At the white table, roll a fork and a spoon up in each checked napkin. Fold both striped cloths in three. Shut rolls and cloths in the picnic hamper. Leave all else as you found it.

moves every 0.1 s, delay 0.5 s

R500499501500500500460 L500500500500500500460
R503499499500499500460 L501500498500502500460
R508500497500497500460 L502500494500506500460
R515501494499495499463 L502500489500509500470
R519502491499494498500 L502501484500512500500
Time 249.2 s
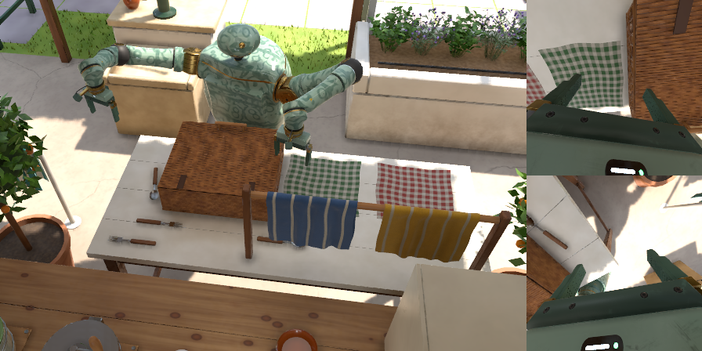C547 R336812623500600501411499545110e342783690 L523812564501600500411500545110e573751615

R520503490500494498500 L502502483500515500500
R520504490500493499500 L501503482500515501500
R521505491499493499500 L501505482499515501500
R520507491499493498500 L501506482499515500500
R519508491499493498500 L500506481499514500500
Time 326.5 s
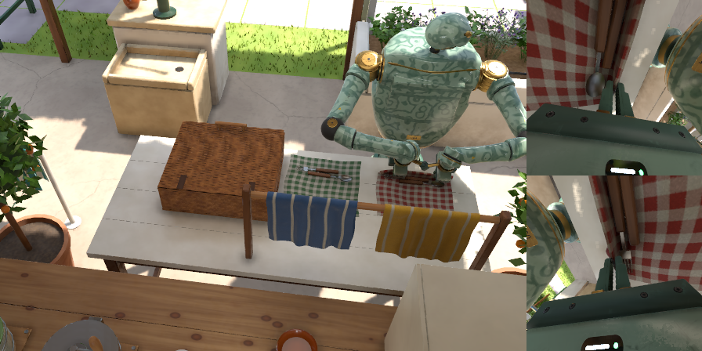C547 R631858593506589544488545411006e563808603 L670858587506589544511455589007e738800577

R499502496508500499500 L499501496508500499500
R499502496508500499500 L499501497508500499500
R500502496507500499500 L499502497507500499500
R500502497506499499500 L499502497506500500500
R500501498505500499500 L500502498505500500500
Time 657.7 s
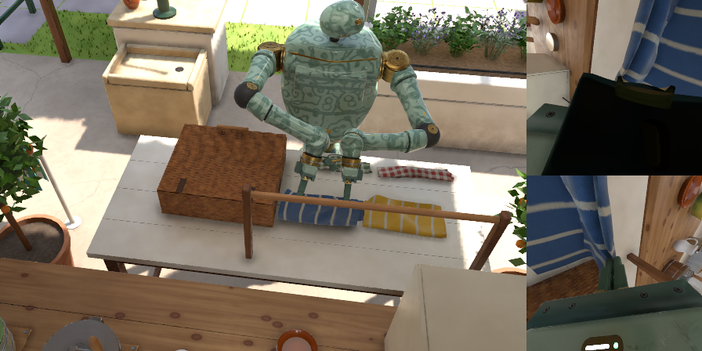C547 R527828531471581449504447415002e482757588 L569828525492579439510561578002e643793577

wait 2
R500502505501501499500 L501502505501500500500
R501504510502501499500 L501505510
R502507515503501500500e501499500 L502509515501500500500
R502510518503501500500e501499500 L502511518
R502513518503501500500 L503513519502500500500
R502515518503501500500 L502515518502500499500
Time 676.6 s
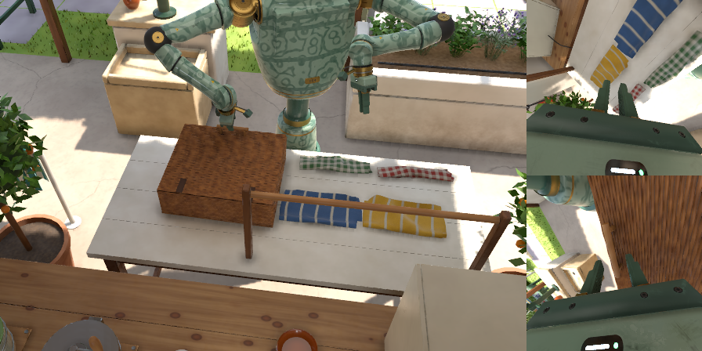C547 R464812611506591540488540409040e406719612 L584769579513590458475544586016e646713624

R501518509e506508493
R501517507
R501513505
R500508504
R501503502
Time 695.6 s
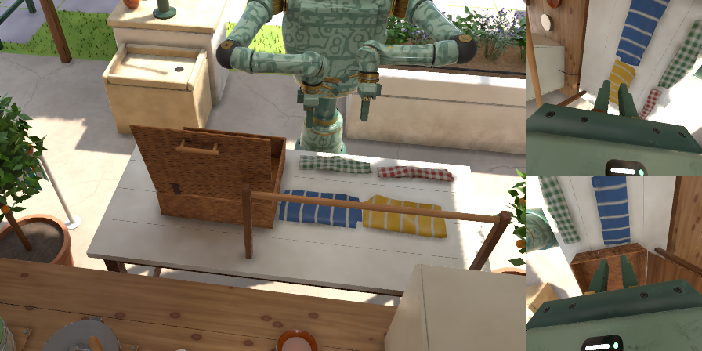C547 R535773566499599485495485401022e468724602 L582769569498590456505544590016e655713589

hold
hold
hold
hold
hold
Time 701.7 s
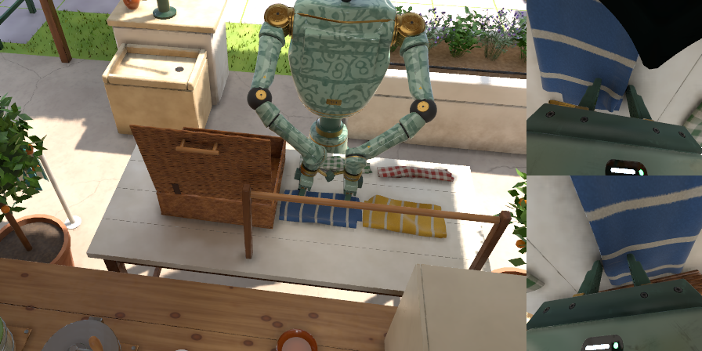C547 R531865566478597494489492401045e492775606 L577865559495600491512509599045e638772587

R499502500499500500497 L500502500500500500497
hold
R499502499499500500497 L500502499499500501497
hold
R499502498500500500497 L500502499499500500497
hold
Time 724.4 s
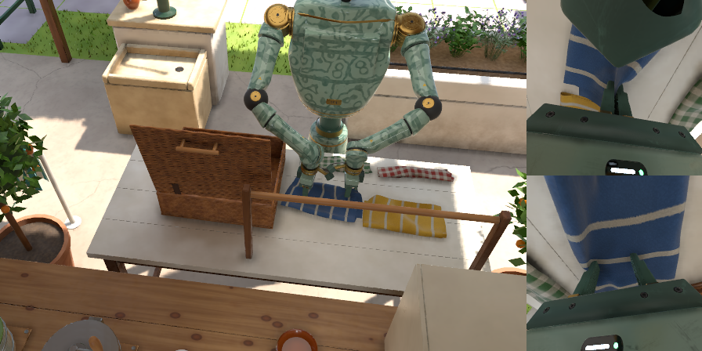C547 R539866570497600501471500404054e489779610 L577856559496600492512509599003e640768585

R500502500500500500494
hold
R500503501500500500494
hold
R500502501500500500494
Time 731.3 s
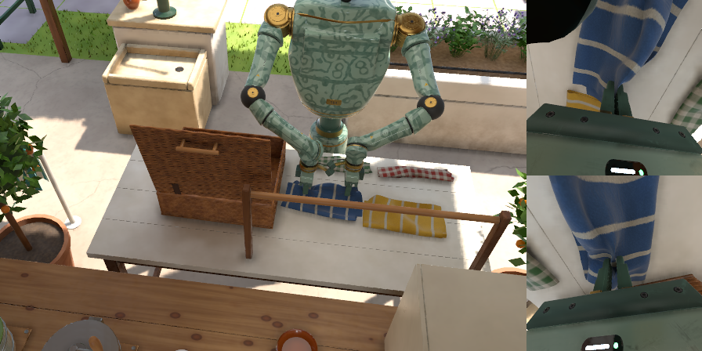C547 R536857563496600497483496401010e487774607 L577854558495599485512516598003e642767585

R501507501500502500500 L500507504492499500500
R501507500500502500500 L500506503493500500500
R501504500 L501504502495500500500
R501502500501501499500 L501502502497500500500
L500500501498500500500
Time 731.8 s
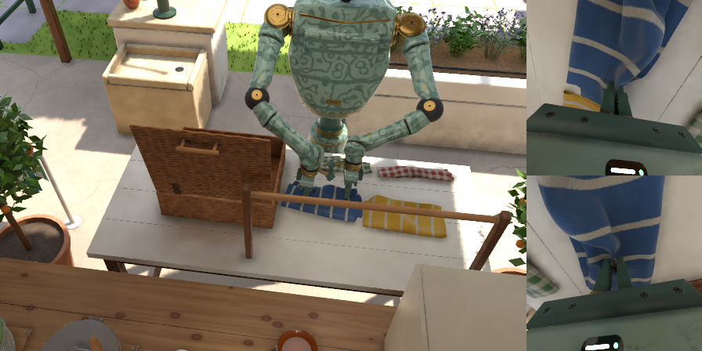C547 R537862563497600499480499402010e490776608 L577860560493595471512530595003e643772588

R500500501500500500500
hold
hold
R500500500
R500500500500500500540 L500500500500500500519
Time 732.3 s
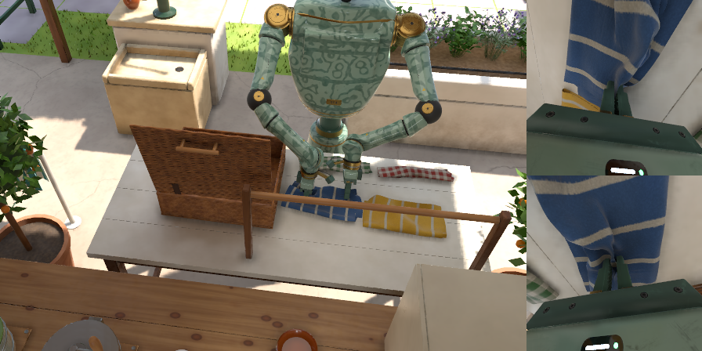C547 R538865564497600500477500403010e492778608 L577863562493592461511540591003e644776590

hold
hold
hold
hold
hold
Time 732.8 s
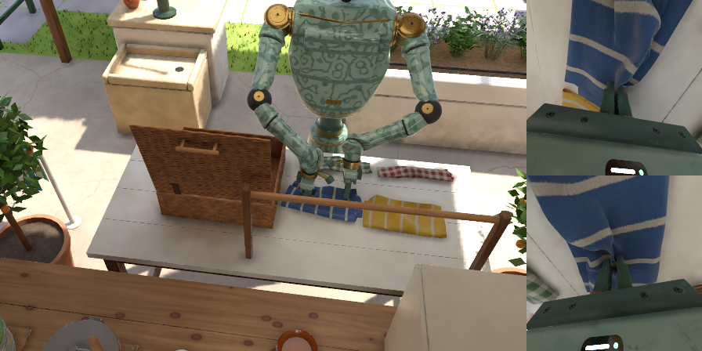C547 R538865564497600500477500403013e492778608 L577863562493591460511541591008e644776591

hold
R500498502500500500490 L501499505500500500514e500498499
R500496504 L502499511e502498499
R501493507 L502498516502500500500e504499500
R501491509 L502496517504500499500e505499500
R500490509500500501500 L502494514506500499500
R500491509 L501492509508500499500
R500492507500500501500 L500491503508500499500
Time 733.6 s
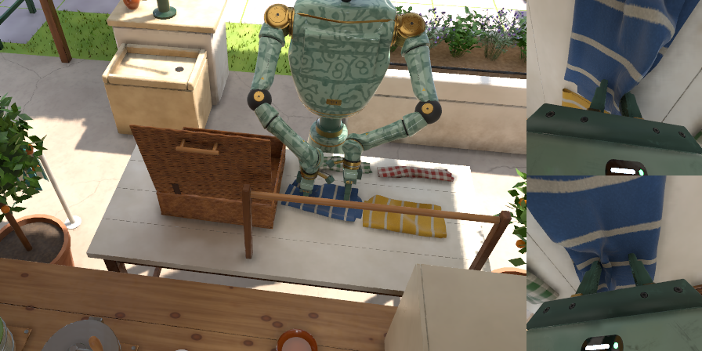C547 R538865564497600500477500403040e492778609 L577862562493591460511541591035e644776590

R499493506 L500490501508500499500
R500494504501500501500 L500490499508500499500
R500495503 L499491498508501499500
R500495503500500501500 L499494496508501499500
R499496503 L499496496508500499500
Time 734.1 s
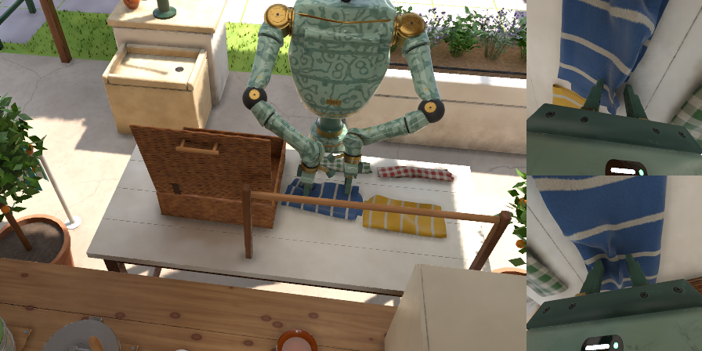C547 R538860568497600500477499403040e487776609 L578860570494595468512533594036e646774590

R499497503500500501500 L499497494508500498500
R499497503 L499498492508500498500
R498497502500500501500 L499499491508500498500
R498498502 L498499491507500499500
L499499492505500499500
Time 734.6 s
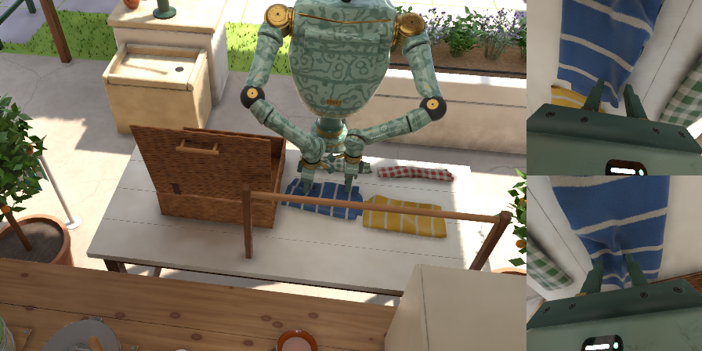C547 R538858570495600501477500403040e485775608 L578856569496598481513520597036e645769587

R500499501 L499499495503500499500
hold
hold
hold
R499500505501501502506 L502500502500501500510
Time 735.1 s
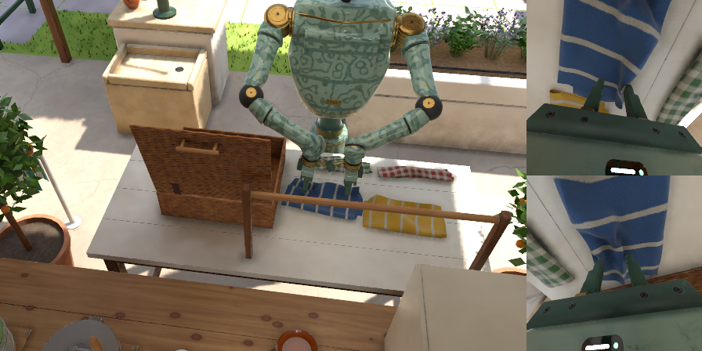C547 R537856571493600500477499403040e484774608 L578855564499600497513503599036e640767585

R497501509501502503500 L503501505500503500500
R497502513500503504500 L505502508500504501500
R496504515500503504500 L505504509500505501500
R497507513501503504500 L503509507500505500500
R498511508 L502513504
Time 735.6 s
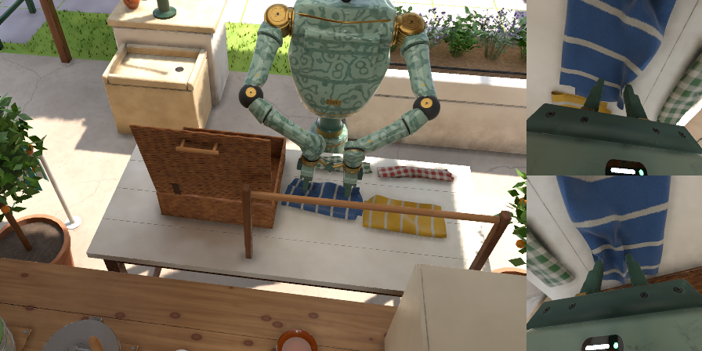C547 R537856571493600500477499403040e484774608 L577855563500600500513500599036e639767585

R499514504 L501515502500501500500
R499514502 L500515501
R500510501 L500512501
R500506501 L500507501
R500503500 L500503500
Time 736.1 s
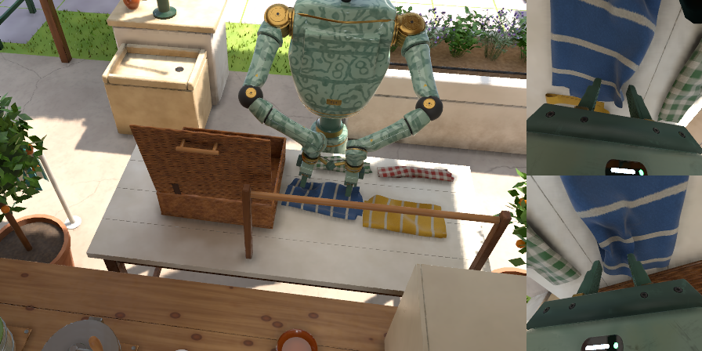C547 R535858578487599502472498404046e484775609 L579857566500600500521500598046e641769586

hold
hold
hold
hold
R500500501500500500482 L500500501499500500482
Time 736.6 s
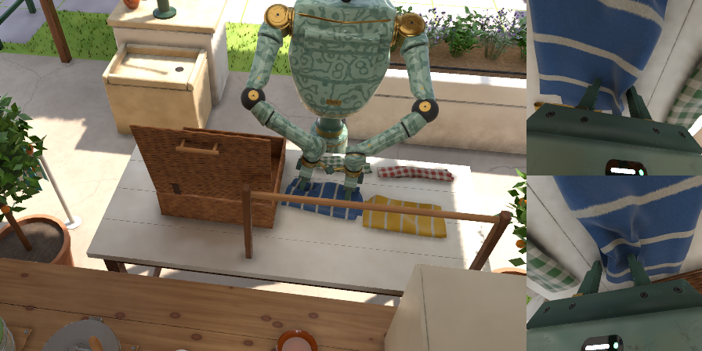C547 R535864579486599503472499404046e486778610 L580864567500600500522500598046e639773587

L500501500
R500500500
hold
hold
hold
hold
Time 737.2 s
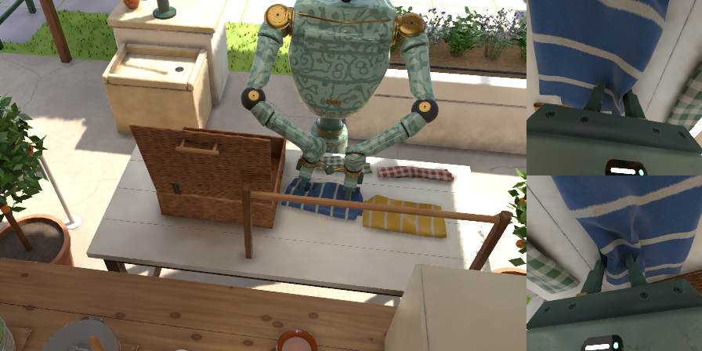C547 R535865579486599503472498404028e486778610 L579865567500600500522501598028e639773588

R500500501500500500494 L500500501500500500494
hold
R500500500500500500494
L500499500500500500494
R501499500499500500494
L500499500500500500494
R500500501500500500496
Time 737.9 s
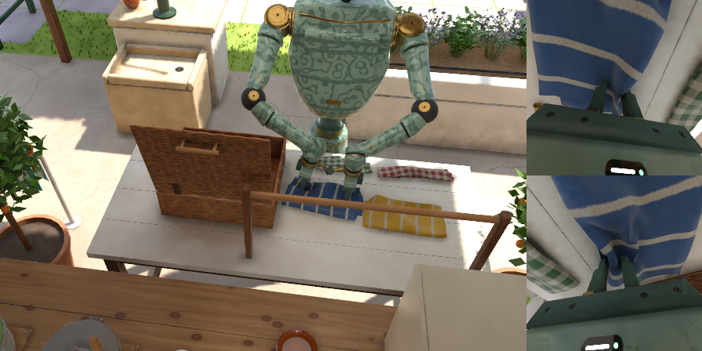C547 R535865579486599503472499404022e486778610 L579865567500600500522501598022e639773588

L500500501500500500497
R500500500500500500497
L501500500500500500497
hold
L500500500
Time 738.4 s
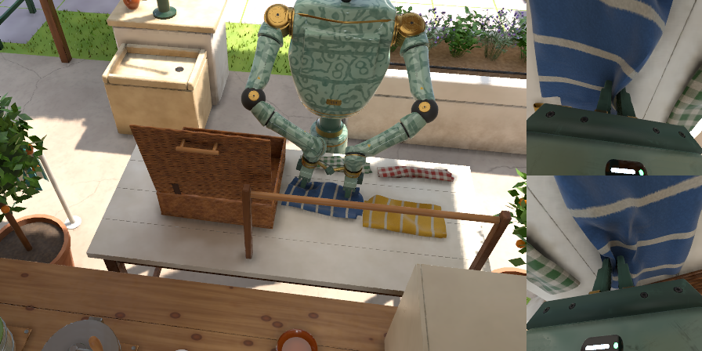C547 R535865579486599502472498404006e486778611 L579865567500600500522500598011e639773588

R500499501500500500497
hold
L500500501500500500504
R500500500500500500504
hold
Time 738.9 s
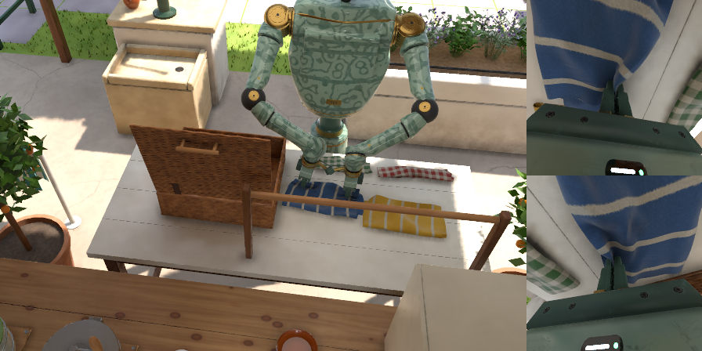C547 R535865579486599502472498404002e486778611 L580865567499600500522500598004e639773588

L500500500
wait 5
R499494497500499500500 L500493499499499499500e500493496
R499486493499498500500 L500486497498498499500
R498479489498496499500 L501479494498496499500
R498475488497495499500 L500474493497495499500
R498473486497496498500 L500472492496496499500
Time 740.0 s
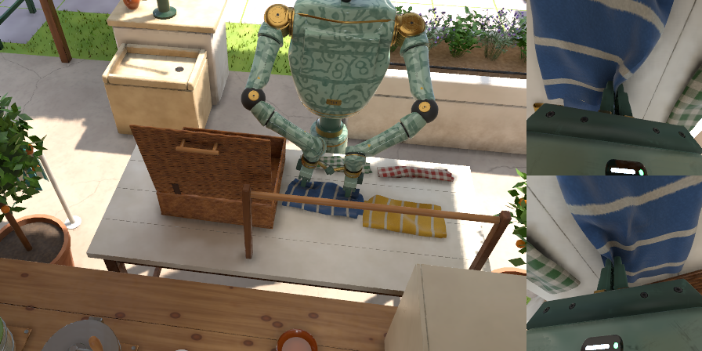C547 R535865579486599502472498404002e486778611 L579865567500600500522500598004e639773588

R497472486497496498500 L500472491496497499500
R496473485497496498500 L500473490497498500500
R497473485496496498500 L500473490497499501500
R496473484495497497500 L500473489496500501500
R496473485494497497500 L500474488496500502500
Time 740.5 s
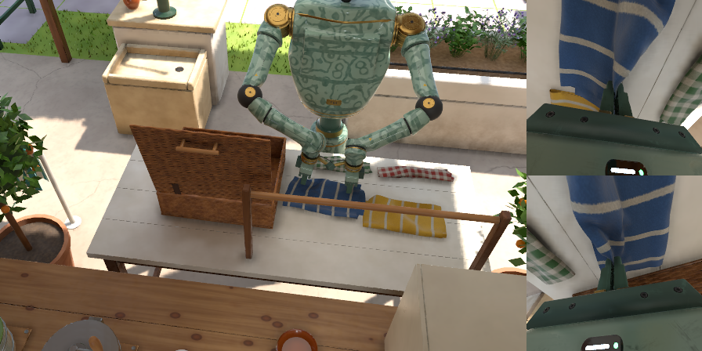C547 R535855574488599498478495403002e483774608 L579855564501600495516505599004e641767585

R496475485495497497500 L500475488496500502500
R496477486496498497500 L500476488497500501500
R497482490497499498500 L500483491498500501500
R498489493497499499500e496491499 L500489494498500501500
R498495497 L500494497
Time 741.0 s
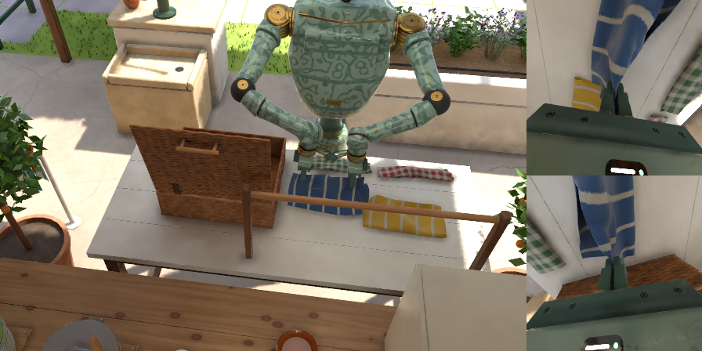C547 R533840565493599490484489402002e477765606 L580840558500599488513512598004e644759582

R499498500
hold
hold
hold
hold
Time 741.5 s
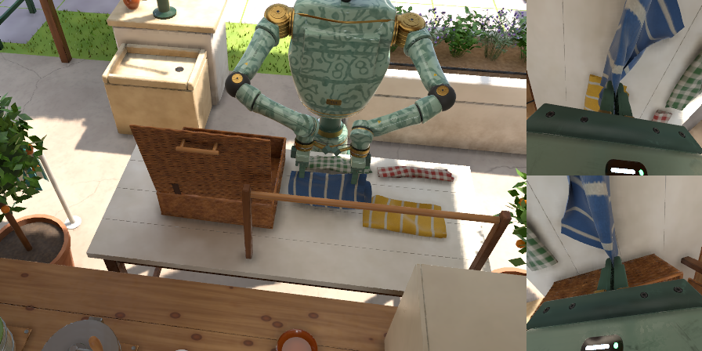C547 R531831559497599483486483402002e473760606 L580831553498599483513517598004e647753581

R500491500499499500500 L501490500499500500500
R500480500498499500500 L501480500498500500500
R500470500497500501500 L501471500496500501500
R499464501496500501500 L500465501495500501500
R499461501495500501500 L501461501496500500500
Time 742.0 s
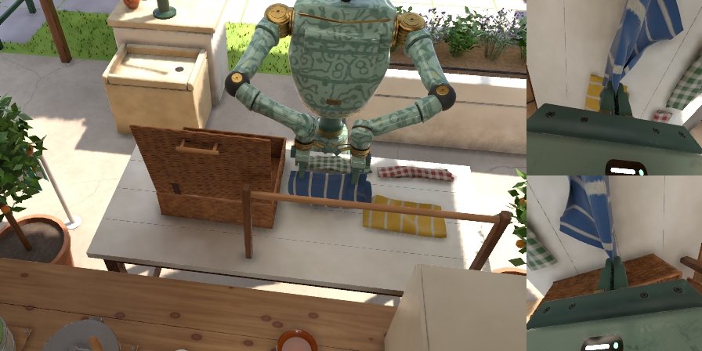C547 R531830559497598483486483402002e472759606 L580830553498599483513517598004e647753581

R499462501495499500500 L501461501496500500500
R500462501495499500500 L500462501495500500500
R500461501495500501500 L500462501495500501500
R500461502496500501500 L501461502496500501500
R500462504496500501500 L502461503496500500500
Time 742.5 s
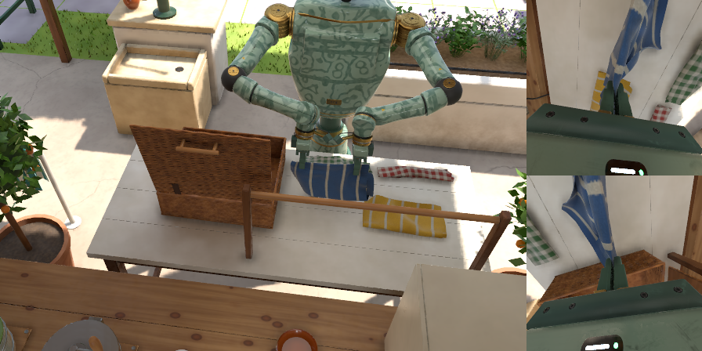C547 R531819559497598478487478403002e470753606 L580819553497597478513523597004e650746580

R499462506496500501500 L501462505495500500500
R499462508496500501500 L501462508495500500500
R501463509496500501500 L502462510496500500500
R501463510495500501500 L502463510496500500500
R501463510495500501500 L502463510496500500500
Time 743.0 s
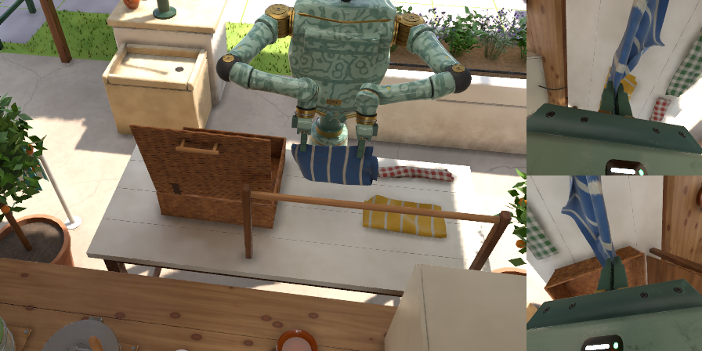C547 R531795559496595468488468406002e466741605 L580795553495595469512532594004e654734580

R501463509496500501500 L501462509496500501500
R500463509496500501500 L501462508496500501500
R500463508496500501500e500474505 L502462508495500500500
R501464507496500501500e501475505 L501464508495500500500
R501466506496500501500e502477505 L501467507496500500500
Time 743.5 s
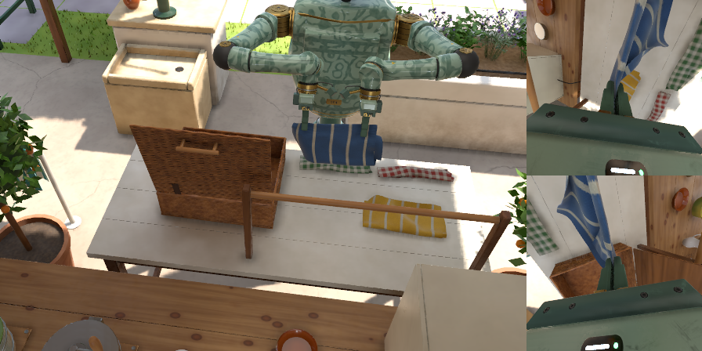C547 R531776563495592461488461409002e464729606 L581776557495592461512539591004e656720582

R500475505497500501500 L501475505497500500500
R500483503498500500500 L501483503498500500500
R500492502 L500492501
R500498500499500500500 L500497500
R500500500
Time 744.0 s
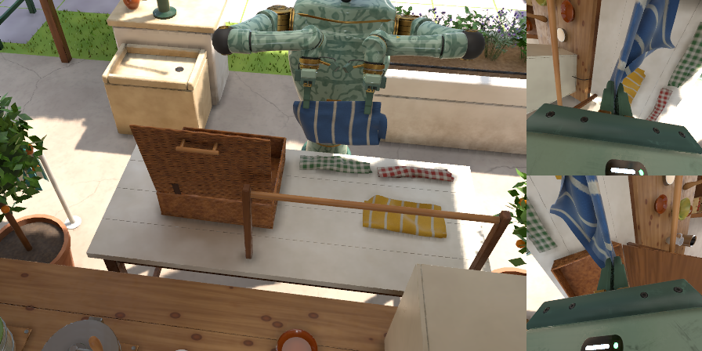C547 R532754568494588453489453413002e464716608 L581754562494588453512548587004e658706587

hold
hold
hold
hold
hold
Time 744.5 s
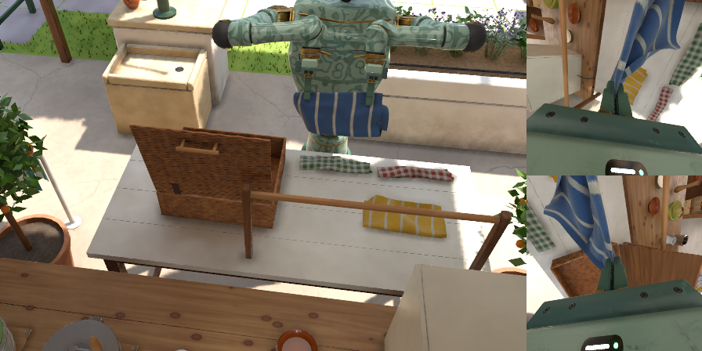C547 R532748569494587451489450414002e464711610 L582748563494587451512550586004e658701589

hold
hold
hold
hold
hold
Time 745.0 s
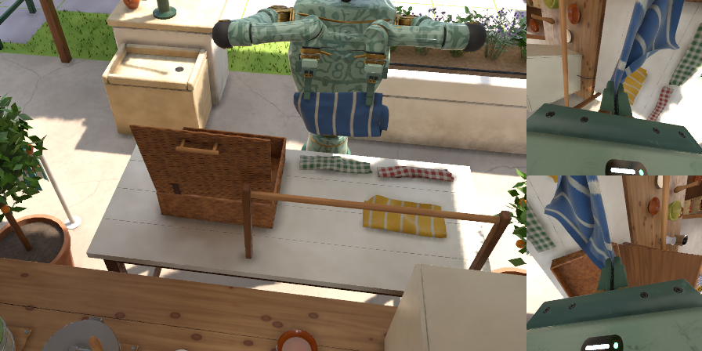C547 R532748569494587450489450414002e464711610 L582748563494587451512550586004e658701589

R500508501501500500500 L500508501
R500518501502500500500 L500518501501500500500
R500527501503500500500 L500527501503500500500
R500532502503501500500 L500533501504500500500
R500535502503501499500 L500536501503500500500
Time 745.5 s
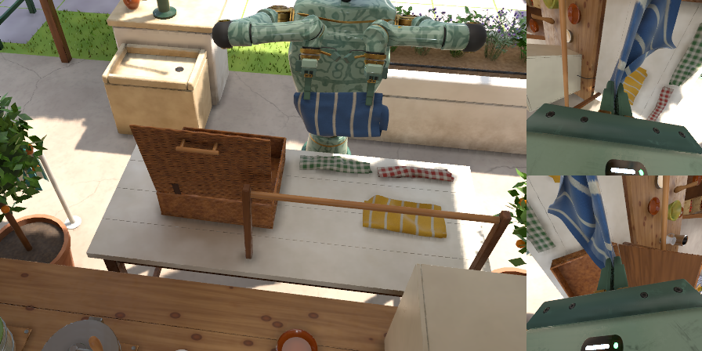C547 R532748569494587450489450414002e464711610 L582748563494587451512550586004e658701589

R500536502504500499500 L500536502503500500500
R500536502504500500500 L500536502503500499500
R500535501503500500500 L500535501503500499500
R501535501503500499500 L501536501504499500500
R500535502504500499500 L501536501504499500500
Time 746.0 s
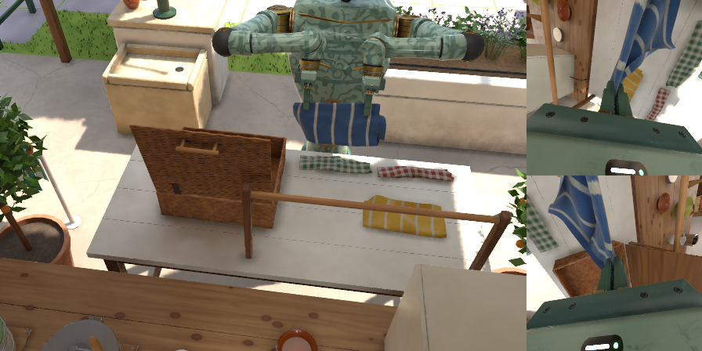C547 R532759570494589454489453412002e464717608 L581759563494589454512546588004e658707586

R500536502504500499500 L500536501503500500500
R500536501503500499500 L500535502503500500500
R500535501503500500500 L500535502504500499500
R501535501504500500500 L500535500504500499500
R501536500504500499500e502519501 L500536500504500500500
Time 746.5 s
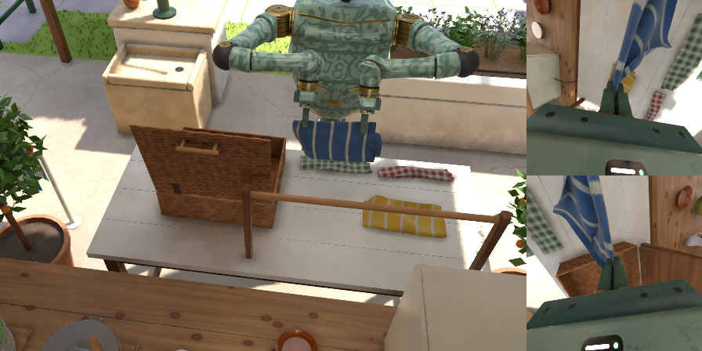C547 R532781570495592461488460409002e464730606 L582781564495592461511540591004e656719582

R500535499504500499500 L500536499504500500500
R499533496504500499500 L500534495503500500500
R499532490503500499500 L499532490503500500500
R498530483502500500500 L498529484
R497526478502500500500 L497526478502500500500
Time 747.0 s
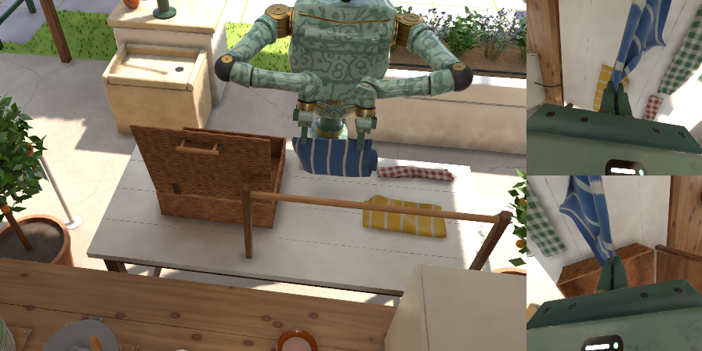C547 R532802571495595468488467406002e464742607 L581801564496594467512533594004e655732580

R497522474 L497523474502500500500
R497520472501500499500 L496520472501500500500
R497517470501500499500 L495517470501500500500
R497516469501500499500 L495515470
R498520475502500500500 L496519476501500500500
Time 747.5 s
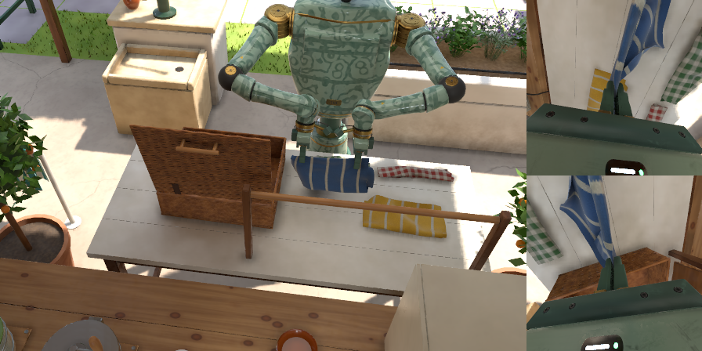C547 R531820565496596474488474404002e467753607 L581820558496596473512527595004e653745580

R499524485502500500500 L497524486502500500500
R502526502503501501500 L499527502503500499500
R503527516503501502500 L501527516503500499500
R504526524503500502500 L502526524502500500500
R505525526503500502500 L503525526
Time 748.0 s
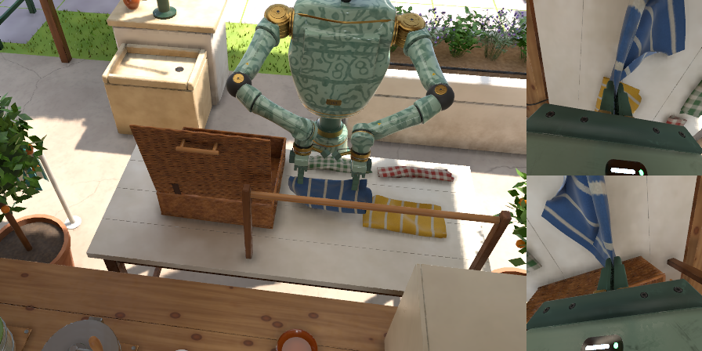C547 R529831549497597477488477403002e474759605 L579831543497597476512524596004e645752580

R505524526504500503500 L503525526502500501500
R504523525505500503500 L503526525
R504522524505500503500 L502526523502500500500
R505521521505500503500 L502525520
R504515515504500503500 L501519514
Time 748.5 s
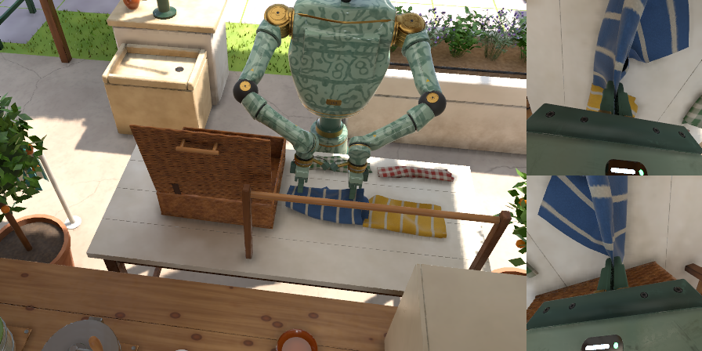C547 R530846555494598483488482402002e479766606 L579846548498598481513519597004e641761582

R502509510503501502500 L501512509
R501503505e504498498 L501505505
Re502497498
hold
R500500500
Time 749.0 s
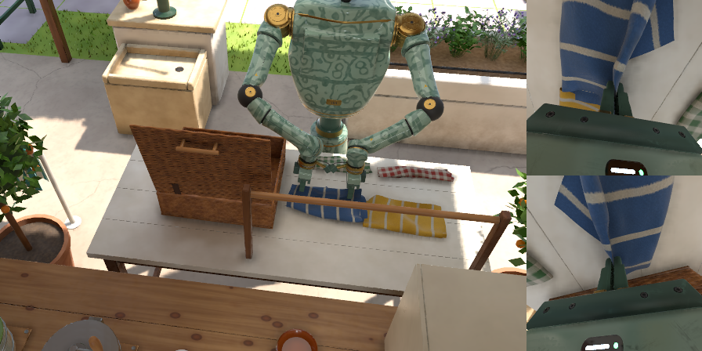C547 R533858567488599491488490401002e483773608 L580860560498599484513516598004e643769586

L500500500500500500518
hold
hold
hold
hold
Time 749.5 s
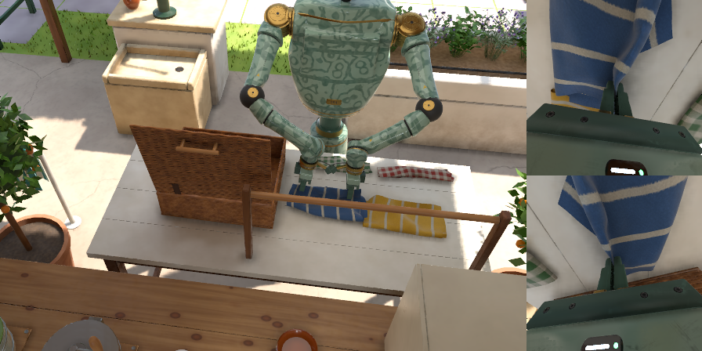C547 R533860569487599493488492401002e485773608 L580862562497599484513516598004e642771587

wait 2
L500500502502500500508
L500501504505500499500
L500502507507500499500
L501503511508500499500
L502502515507500499500
L502500517506500499500
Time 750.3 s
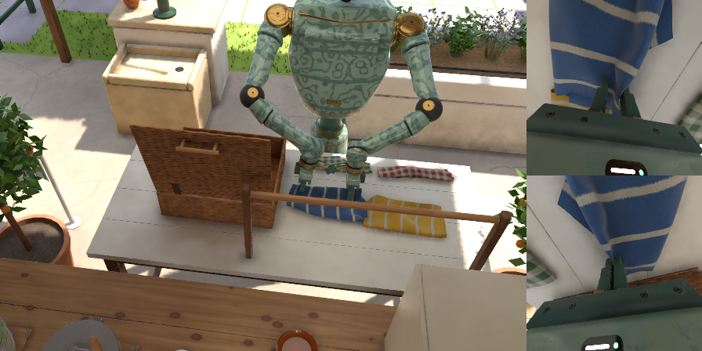C547 R533860568487599493488492401002e485773608 L580862562497599484513516598022e642771587

L502499517505500499500
L502497516
L502492511e505493497
L501487505
L500485501
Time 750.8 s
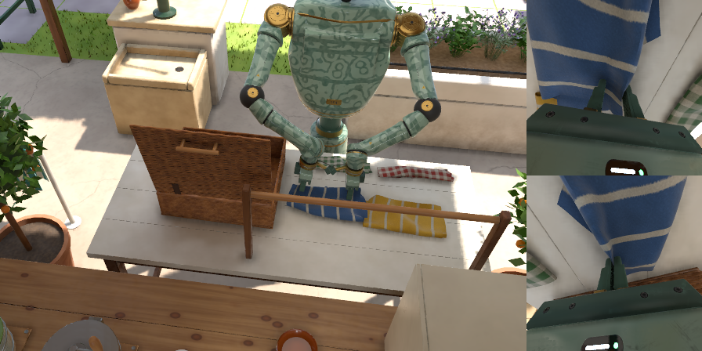C547 R533860568487599493488492401002e485773608 L581863567499600496513504599030e641771587

L500486498
L499489493
L498492488
L498495486
L498497487
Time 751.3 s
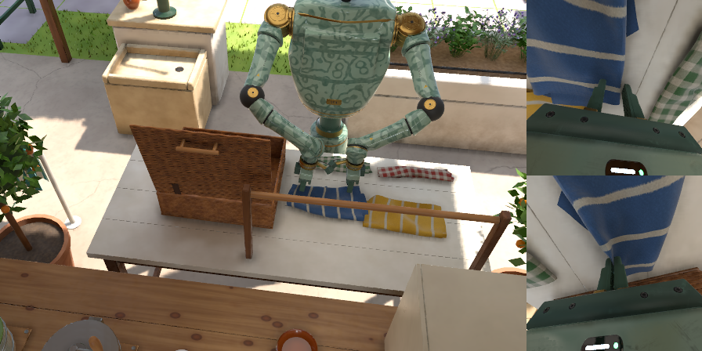C547 R533860569487599493488492401002e485773608 L582861573500600500513500599030e643769586

L498499491
L499499494
hold
L500500499
hold
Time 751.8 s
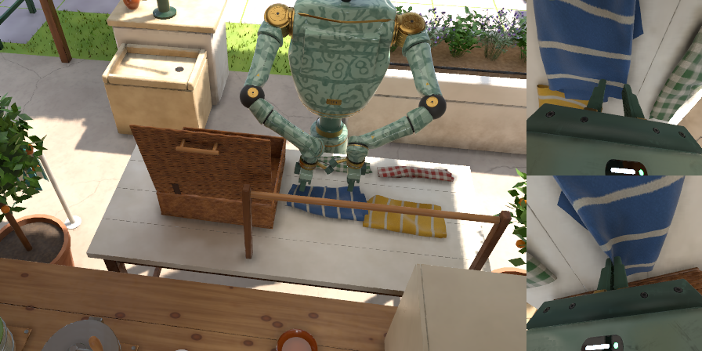C547 R533860568487599493488492401002e485773608 L581855568500600500513500599030e643766585

hold
L500500505500500500508
L499501509
L499503513
L499506516500501500500
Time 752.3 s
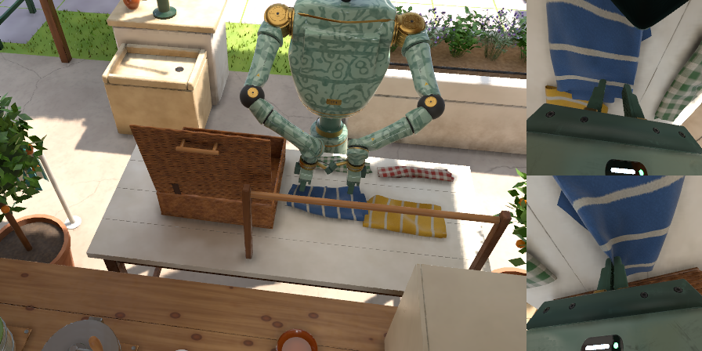C547 R533860568487599493488492401002e485773608 L581855565500600500513500599030e642766585

L499510514
L499513510
L499515506
L499515503
L500512501
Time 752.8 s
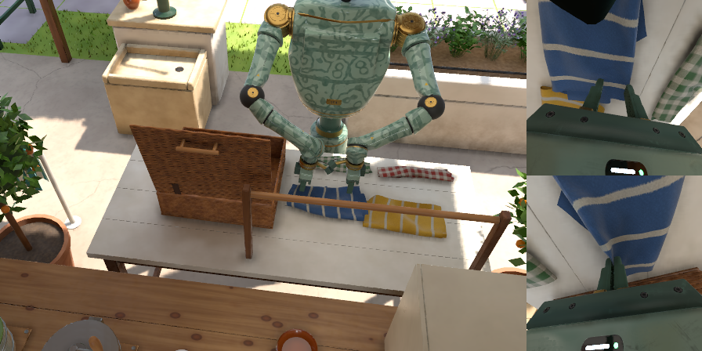C547 R533860568487599493488492401002e485773608 L580856569500600500513500599038e642766585

L500507501
L500503501
hold
hold
hold
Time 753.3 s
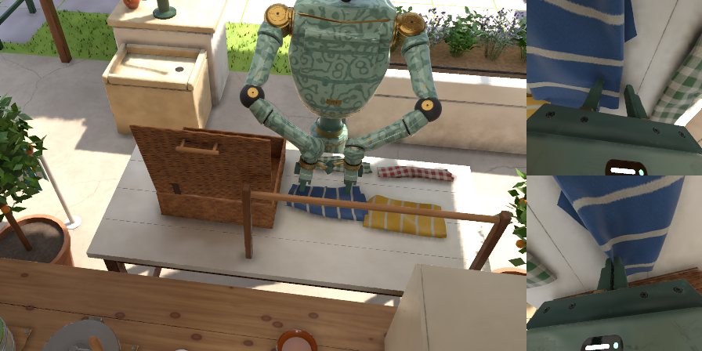C547 R533860568487599493488492401002e485773608 L580863573500600500514500599038e641771587

hold
L500500500
L500501500
L500502500
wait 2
L500501501500500500494
hold
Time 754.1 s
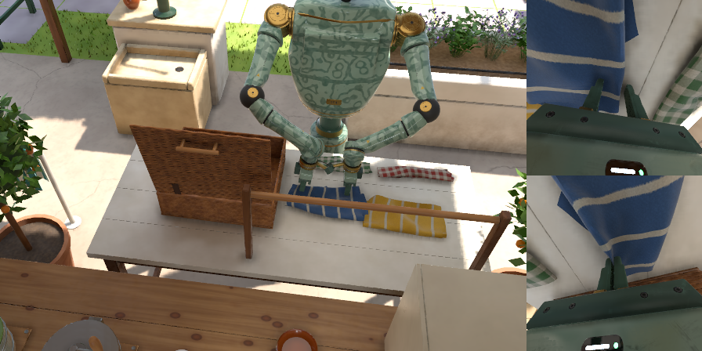C547 R533860568487599493488492401002e485773608 L580865574500600500514500599038e640772588

L501501501500500500494
hold
L500502501501500500494
hold
L500502501500500500494
